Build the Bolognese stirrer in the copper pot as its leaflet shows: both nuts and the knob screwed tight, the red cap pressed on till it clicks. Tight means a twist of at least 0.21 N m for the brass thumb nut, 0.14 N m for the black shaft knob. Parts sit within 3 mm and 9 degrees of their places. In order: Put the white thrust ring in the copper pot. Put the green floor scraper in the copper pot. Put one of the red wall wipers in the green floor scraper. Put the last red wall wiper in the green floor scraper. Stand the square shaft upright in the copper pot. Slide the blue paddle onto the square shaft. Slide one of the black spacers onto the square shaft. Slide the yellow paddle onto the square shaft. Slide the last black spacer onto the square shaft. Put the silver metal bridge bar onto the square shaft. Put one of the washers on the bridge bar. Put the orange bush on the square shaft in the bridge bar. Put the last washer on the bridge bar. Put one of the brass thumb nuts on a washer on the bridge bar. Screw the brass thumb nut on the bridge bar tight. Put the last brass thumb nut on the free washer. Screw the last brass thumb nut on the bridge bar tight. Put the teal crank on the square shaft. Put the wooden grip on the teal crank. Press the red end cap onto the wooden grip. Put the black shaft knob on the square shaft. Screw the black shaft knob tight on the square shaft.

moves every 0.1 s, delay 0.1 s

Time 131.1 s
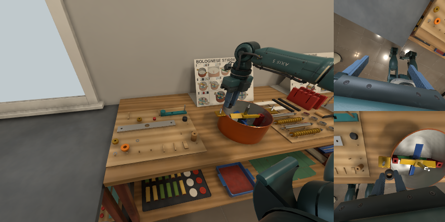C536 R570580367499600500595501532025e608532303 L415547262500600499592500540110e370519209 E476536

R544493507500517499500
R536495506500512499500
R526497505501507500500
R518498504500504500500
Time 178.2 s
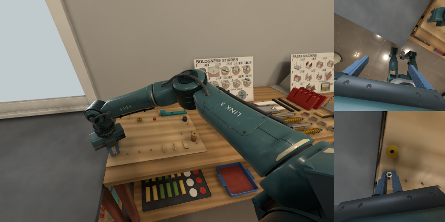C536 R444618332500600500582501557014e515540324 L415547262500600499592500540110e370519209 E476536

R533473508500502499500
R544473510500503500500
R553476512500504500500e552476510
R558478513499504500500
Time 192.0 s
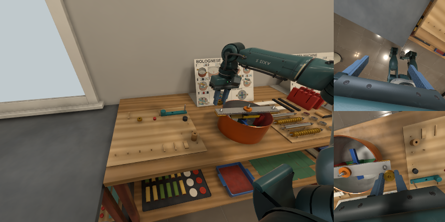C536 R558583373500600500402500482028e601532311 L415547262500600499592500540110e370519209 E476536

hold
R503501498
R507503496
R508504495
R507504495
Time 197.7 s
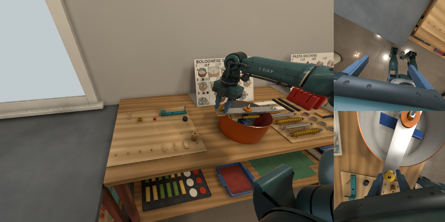C536 R562590370500600500566500425036e604534308 L415547262500600499592500540110e370519209 E476536

R500500500500441501500
R500501500500441501500
R500500501500441500500
R500500500500441500500e498498502
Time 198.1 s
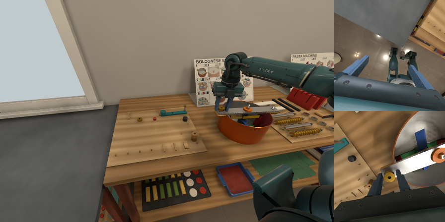C536 R562590371500600500600500501036e604535308 L415548262500600499592500540110e370519209 E476536

R500499500500441501500
R500499500500441501500
R500500500500441500500
R500501500500441500500
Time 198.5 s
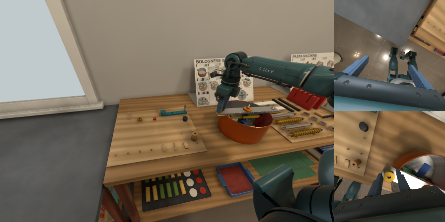C536 R562590371500600500565500576036e604535308 L415547262500600499592500540110e370519209 E476536

R499500500500441501500e500499500
R500500500500441501500
R500500501500441500500
R500500500500441500500
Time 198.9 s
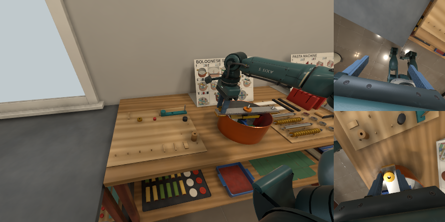C536 R562590371500600500485500599036e604535308 L415548262500600499592500540110e370519209 E476536

R499500500499441500500
R500500500499445501480e500498499
R500500500500465501500
hold
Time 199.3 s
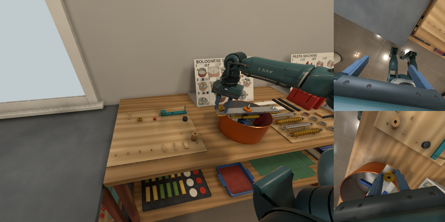C536 R562590371500600500418500558030e604535308 L415547262500600499592500540110e370519209 E476536

R499500500500498500500
R499500500500504500500
R499500500500524500500
R499500500500545499500
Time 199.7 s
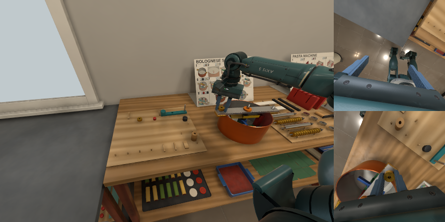C536 R562590371500600500419500559027e604535308 L415547262500600499592500540110e370519209 E476536

R499500500500556499500
R499500500500559499500
R499500500500560500500e499498501
R499500500500560500500
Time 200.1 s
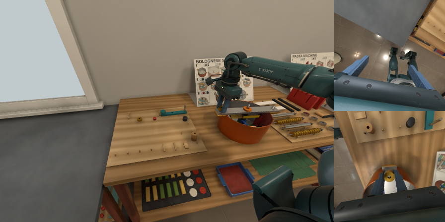C536 R562590371500600500486500599027e604535308 L415547262500600499592500540110e370519209 E476536

R499500501500560500500
R499500501500560500500
R499500501500560499500e500497499
R499500501500559499500
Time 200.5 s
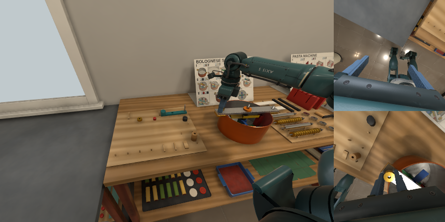C536 R562590370500600500566501575027e604535308 L415547262500600499592500540110e370519209 E476536

R499500501501559499500
R499500501501559499500
R499500500500560499500e500496499
R500500500500560500500
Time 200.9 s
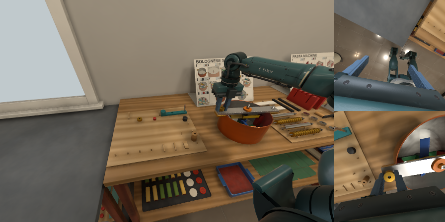C536 R562590370500600500600500500027e604535308 L415547262500600499592500540110e370519209 E476536

R499500500500560499500
R499500500500559499500
R499500500500559499500
R499500500500559499500
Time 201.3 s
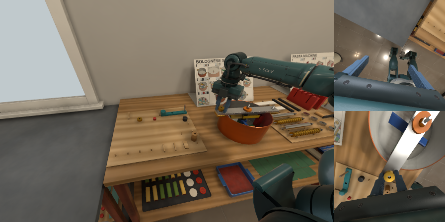C536 R562590370500600500565500424027e604534308 L415547262500600499592500540110e370519209 E476536

R499500500500559499500e499496500
R499500500500559500500
R499500500500559500500
R499500500500556500500
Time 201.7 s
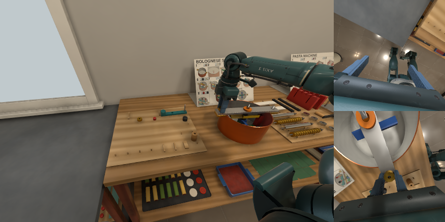C536 R562590370500600500485500401027e604533308 L415547262500600499592500540110e370519209 E476536

R499500500500536500500
hold
R499500500500502500500
hold
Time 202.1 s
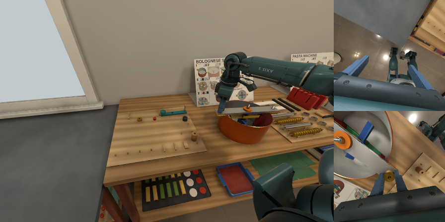C536 R562590371500600500445500416027e604534308 L415547262500600499592500540110e370519209 E476536

hold
R499500500500499500514
R499500500500499500509
hold
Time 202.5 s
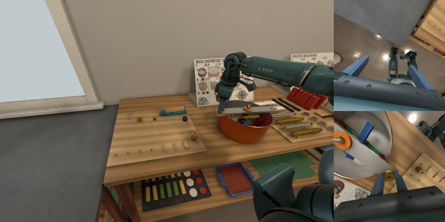C536 R561590371500600500445500416032e604534308 L415547262500600499592500540110e370519209 E476536

hold
R501500500500496500500
R501500500500476500500
R501500500500455501500e500499500
